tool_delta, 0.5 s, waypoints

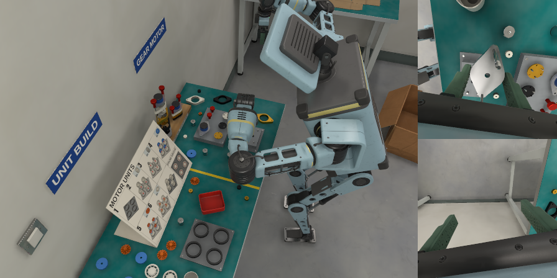R 229 1153 1554, 0 100 0, -13 0 -99, 110. L 102 1279 1005, -1 100 -1, -90 -1 44, 56. Base. Camera 1395, -3 79 61, 100 4 0

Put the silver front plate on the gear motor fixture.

R500500500 L426479538500499486496 B500500500
